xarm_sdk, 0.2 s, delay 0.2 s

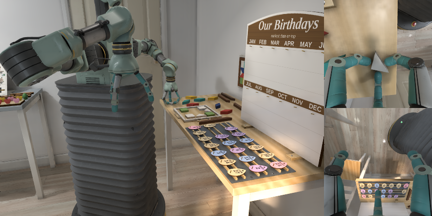R 276 -353 258, 0 0 -100, 0 100 0, 142, tips 0 -82 147, 71 41 147, -71 41 147. L 219 432 6, -1 -1 -100, -62 -78 1, 35, tips 0 24 132, 22 -13 132, -23 -13 132. Base. Camera 604 -1030 468, -28 91 -31, 96 28 -4
right.set_servo_cartesian([275.6, -352.8, 257.7, 180.0, -0.1, -180.0])
right.set_gripper_position(850)
right.move_thumb(0.0, -81.8, 146.7)
right.move_index(70.7, 40.8, 146.7)
right.move_middle(-70.7, 40.8, 146.7)
left.set_servo_cartesian([219.0, 432.0, 6.3, 179.5, 0.1, -38.6])
left.set_gripper_position(207)
left.move_thumb(0.0, 24.4, 132.4)
left.move_index(22.3, -12.6, 132.1)
left.move_middle(-22.6, -12.8, 132.2)
base.move(0.0, 0.0, 0.0)

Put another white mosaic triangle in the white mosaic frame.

left.set_servo_cartesian([219.3, 431.8, 4.7, 179.5, 0.0, -38.6])
left.set_gripper_position(145)
left.move_thumb(0.0, 19.7, 132.4)
left.move_index(16.3, -9.6, 132.1)
left.move_middle(-16.6, -9.7, 132.2)
